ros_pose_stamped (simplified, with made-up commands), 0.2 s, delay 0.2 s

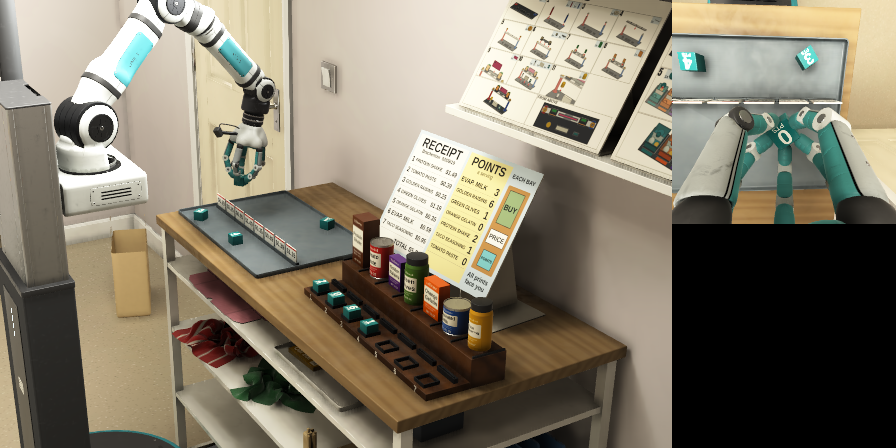R 533 175 131, -22 4 -97, 78 60 -15, 29, tips 0 -23 147, 22 -7 146, 11 18 146, -12 18 146, -20 -6 146. Base. Camera -545 -2239 1003, 46 81 -36, 87 -50 0
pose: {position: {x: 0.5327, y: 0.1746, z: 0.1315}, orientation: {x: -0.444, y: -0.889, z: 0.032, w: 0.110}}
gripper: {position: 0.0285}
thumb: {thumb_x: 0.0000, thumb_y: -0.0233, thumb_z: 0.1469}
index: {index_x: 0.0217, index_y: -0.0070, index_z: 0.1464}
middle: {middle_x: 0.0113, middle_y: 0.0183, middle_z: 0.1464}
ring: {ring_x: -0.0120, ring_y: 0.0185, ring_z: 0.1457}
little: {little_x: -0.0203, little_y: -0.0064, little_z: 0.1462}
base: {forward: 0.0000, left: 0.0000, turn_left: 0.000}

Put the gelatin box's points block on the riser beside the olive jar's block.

pose: {position: {x: 0.5182, y: 0.0613, z: 0.1740}, orientation: {x: -0.499, y: -0.859, z: 0.027, w: 0.107}}
gripper: {position: 0.0132}
thumb: {thumb_x: 0.0000, thumb_y: -0.0122, thumb_z: 0.1419}
index: {index_x: 0.0088, index_y: -0.0038, index_z: 0.1405}
middle: {middle_x: 0.0082, middle_y: 0.0065, middle_z: 0.1405}
ring: {ring_x: -0.0100, ring_y: 0.0085, ring_z: 0.1417}
little: {little_x: -0.0093, little_y: -0.0034, little_z: 0.1402}
base: {forward: -0.0001, left: 0.0000, turn_left: 0.000}
